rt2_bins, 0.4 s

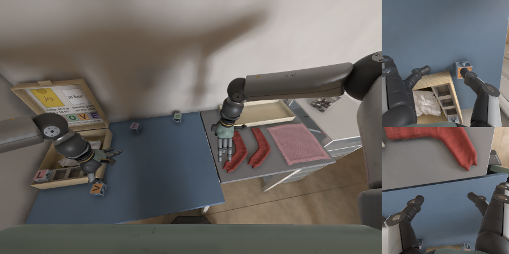R 499 -137 948, -3 6 -100, -99 -11 3, 90, tips 0 -54 145, 23 99 132, 0 53 146, -23 103 129. L 362 379 924, -1 0 -100, -98 19 0, 61, tips 0 40 145, 23 -101 131, 0 -39 147, -23 -102 129. Base. Head 0 52. Camera 130 2 1547, 61 0 -79, 0 -100 0

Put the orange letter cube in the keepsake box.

0 128 128 128 128 128 128 73 128 128 128 128 128 128 128 128 128 128 128 128 120 135 127 127 128 82 129 128 128 128 128 128 128 128 128 128 128 128 128 128 128 128 128 128
